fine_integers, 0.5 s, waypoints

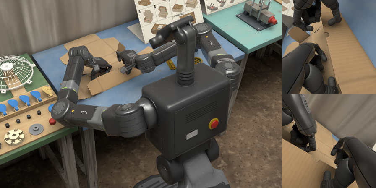R 550 -38 41, 42 1 -91, 91 1 42, 25, tips 14 19 106, 16 75 108, 6 43 74, -10 40 66, -21 39 60. L 571 68 -1, 2 -2 -100, -18 98 -2, 26, tips 16 -19 106, 16 -76 107, 6 -44 74, -10 -40 66, -21 -39 60. Base. Camera -655 684 1211, 59 -41 -69, -55 -84 3
55049,-3755,4140,19767,19963,4417,2516,1449,1921,10589,1631,7528,10765,622,4345,7415,-982,3991,6620,-2128,3886,5987,57079,6843,-141,-2786,31155,-282,2640,1627,-1856,10611,1613,-7615,10734,643,-4376,7433,-987,-4007,6616,-2130,-3889,5984,0,0,0

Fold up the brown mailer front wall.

55600,-3954,3404,19760,19877,4440,2591,1647,1847,10681,1569,7562,10726,623,4341,7350,-987,3993,6626,-2100,3888,5994,56739,6985,-1566,-2746,31302,-70,2206,1684,-2169,10615,1692,-7274,10705,644,-4383,6907,-981,-4001,6093,-2050,-3944,5484,13,0,4
